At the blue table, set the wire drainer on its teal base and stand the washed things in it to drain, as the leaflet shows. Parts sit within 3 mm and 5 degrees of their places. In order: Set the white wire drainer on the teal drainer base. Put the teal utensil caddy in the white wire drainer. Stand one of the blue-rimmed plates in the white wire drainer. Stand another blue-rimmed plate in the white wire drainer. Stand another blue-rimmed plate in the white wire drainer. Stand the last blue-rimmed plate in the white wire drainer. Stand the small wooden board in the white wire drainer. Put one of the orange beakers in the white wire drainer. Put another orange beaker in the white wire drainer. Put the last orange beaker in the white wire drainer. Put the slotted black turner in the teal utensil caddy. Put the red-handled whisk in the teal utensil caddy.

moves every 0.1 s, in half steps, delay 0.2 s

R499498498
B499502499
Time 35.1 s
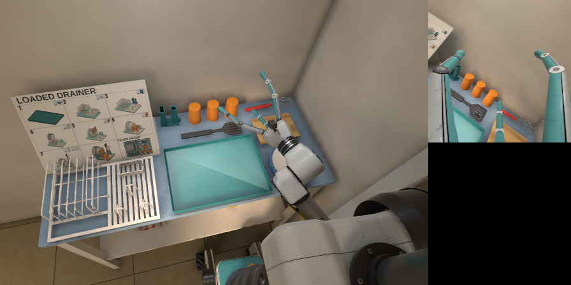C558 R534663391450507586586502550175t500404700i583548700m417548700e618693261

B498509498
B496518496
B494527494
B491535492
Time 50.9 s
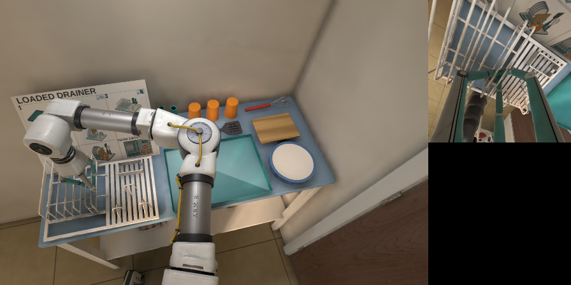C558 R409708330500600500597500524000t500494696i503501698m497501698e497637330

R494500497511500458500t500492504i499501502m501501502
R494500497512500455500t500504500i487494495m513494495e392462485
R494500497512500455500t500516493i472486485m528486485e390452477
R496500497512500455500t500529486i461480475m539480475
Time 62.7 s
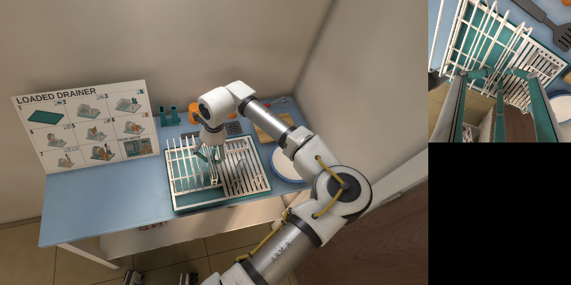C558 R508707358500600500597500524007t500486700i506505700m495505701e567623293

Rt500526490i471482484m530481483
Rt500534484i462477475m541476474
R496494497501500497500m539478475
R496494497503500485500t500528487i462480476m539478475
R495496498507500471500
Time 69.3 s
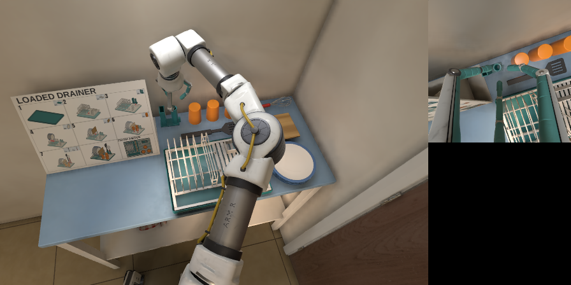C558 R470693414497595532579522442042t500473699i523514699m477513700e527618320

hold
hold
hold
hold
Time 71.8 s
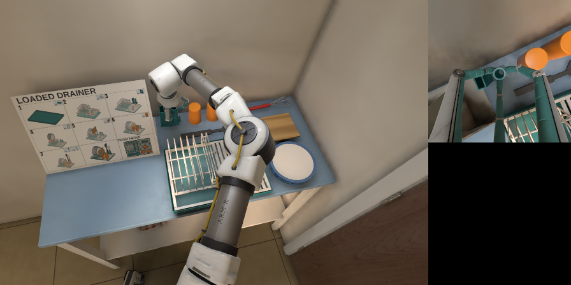C558 R468712415498594535575525439025t500482700i517510700m484509700e526624323

Rt500513495i483490493m517490493
R499494498t500516494i479488492m521488491
R498482496t500515495
R499462498502500499500
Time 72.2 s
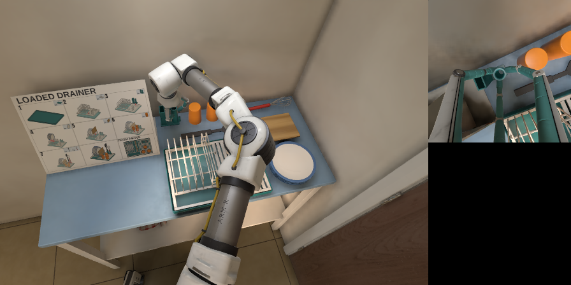C558 R468712415498594535575525439022t500484698i516509699m485509699e526624323

R500428496502498499500t500512497i483490494m517490494
R505400493t500509498i487491496m514492495
R517378486502498499500t500510497i486491495m515492494
R533376480501498497500t500512496i484490494m518491493
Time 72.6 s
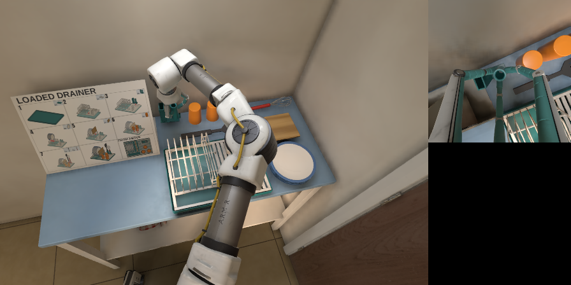C558 R468702415498593536575525439022t500484699i516510699m485508699e527620321

R552388470501498497500t500514495i481489493m520489492
R571406462501498497500t500515495i480488492m521488492
R594430452501498497500
R610450443503498496500e594478434
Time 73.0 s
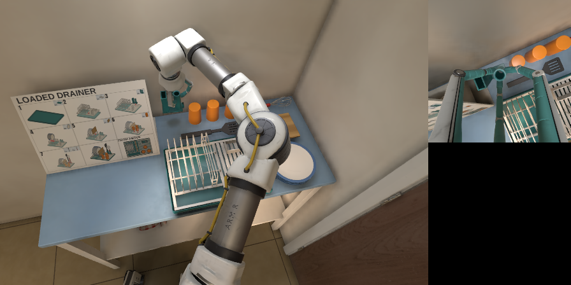C558 R476684412499593537576525440022t500484698i516510699m485509699e534612315

R620470436e600490428
R623482434501498497500e600500424
R623494434501498497500e599514422
R624504436e595524419
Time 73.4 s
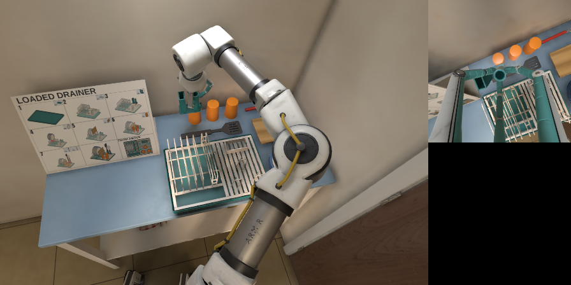C558 R496677402500592538577525442022t500484698i516510699m485509699e551609303

R623512434501498497500e592532417
R622518435501498497500e585534413
R618530437501498497500
R613540440500498496500
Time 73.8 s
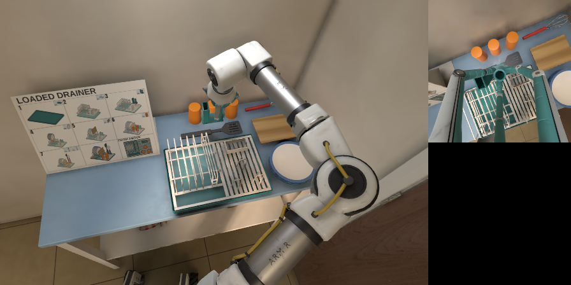C558 R518679392500592539578524443022t500484698i516510699m485509699e567613289

R593556450
R571564462501498497500
R541568476
R519562485
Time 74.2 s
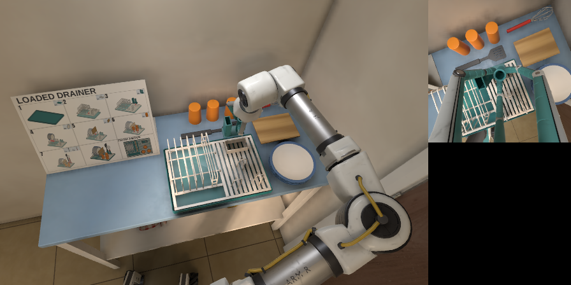C558 R535688384501592540580523444022t500484698i516510699m485509699e577620277

R505542493499500498500
hold
hold
hold
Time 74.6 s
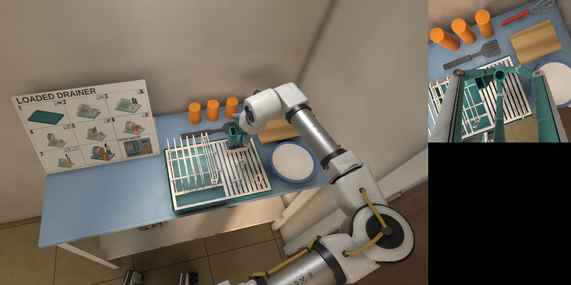C558 R538696382502592540580523444022t500484698i516510699m485509699e579624275

hold
R497502499501496497500
R497508499500494496500t500513496i481487492m521489491
R497514499
R496516497
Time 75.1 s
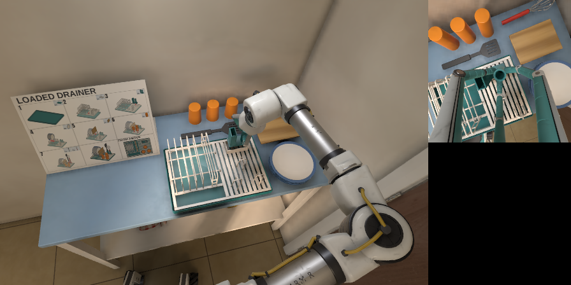C558 R538697382502592540581522445022t500484698i516510699m485509699e579624275

R494514494
R493508490
R494504494495500503500e497496504
R497502499488500504500e493498513
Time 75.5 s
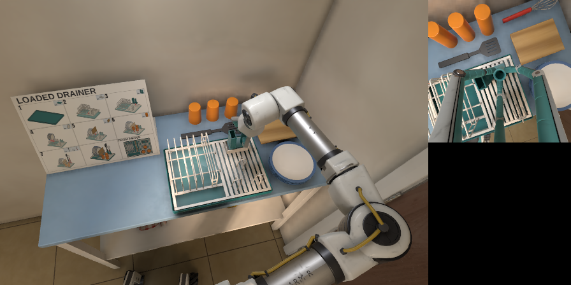C558 R537700382503592540582521446022t500484698i516509699m486509699e579625276

R500502509485498506500
R502506512480498506500
R503508514480498506500
R503514514482500505500
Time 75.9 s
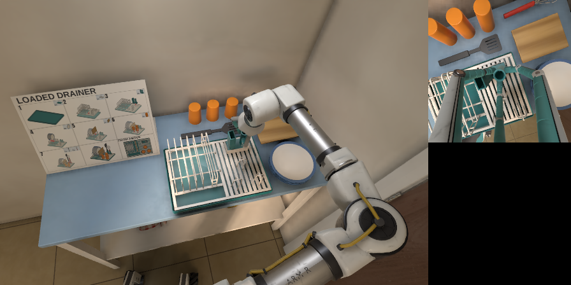C558 R537701382500595533582519445021t500483699i516509698m486508699e577624279

R503520510488500504500t500515495i480490493m520490492
R503526505m519491493
R504530503
R505534502
